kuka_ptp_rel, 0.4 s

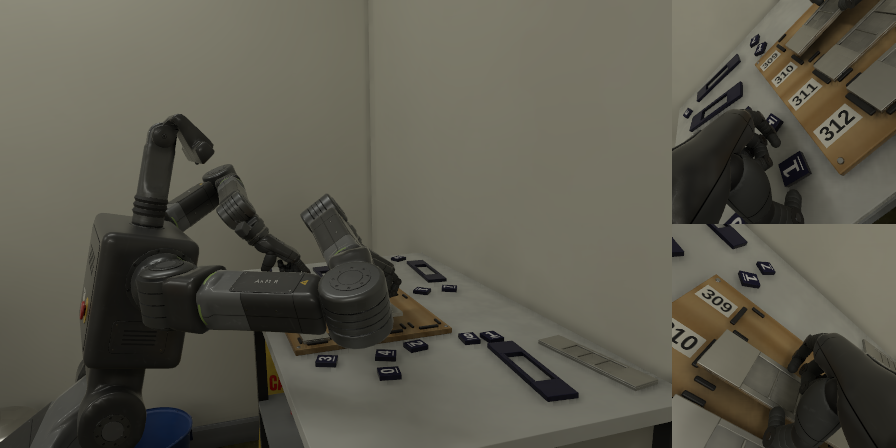R joints 108 53 -74 127 66 -99 80, 489 -197 36, 0 1 -100, 98 -19 0, 28, tips 17 18 107, 16 77 108, 6 45 62, -10 42 56, -22 42 51. L joints 127 33 -92 139 73 -80 89, 383 37 21, 0 0 -100, -94 35 0, 35, tips 15 -12 112, 15 -81 112, 6 -44 74, -10 -40 66, -22 -39 59. Torso joints 134. Base. Camera -47 -1084 404, 45 87 -19, 89 -46 -3

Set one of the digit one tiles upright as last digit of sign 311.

R: PTP_REL {A1 -2.67, A2 2.99, A3 -1.53, A4 1.68, A5 -2.25, A6 5.44, A7 0.40}
R: GRIP(12.7)
L: PTP_REL {A1 -2.75, A2 -0.34, A3 -2.45, A4 0.94, A5 -4.68, A6 0.37, A7 1.67}
L: GRIP(25.9)
L: SET_thumb({thumb_x -0.3, thumb_y -3.1, thumb_z 0.3})
L: SET_index({index_x -0.2, index_y 2.4, index_z 0.9})
SET_torso({t1 1.1})
